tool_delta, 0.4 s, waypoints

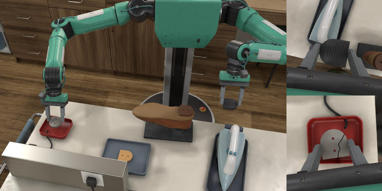R -408 1123 980, -5 91 -41, -99 0 12, 55. L 346 944 912, -5 91 -41, -99 0 12, 58. Camera 1180, 0 71 71, 100 1 0

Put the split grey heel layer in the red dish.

R500499506500500499489 L500499500498499500489
